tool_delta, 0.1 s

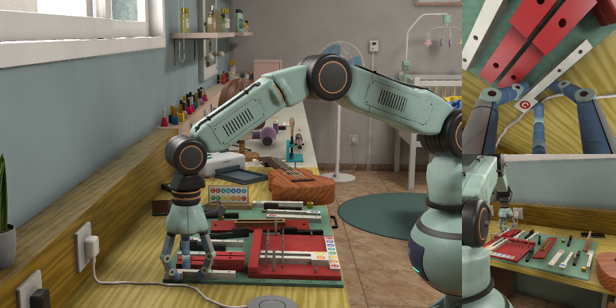R -96 495 1218, -1 100 -1, 14 -1 -99, 39, tips 0 -27 147, 24 14 147, -24 14 147. Base. Camera 521, 0 20 98, 100 1 0

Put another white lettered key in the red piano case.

R500500500500500500498t500502500i498498500m502499500
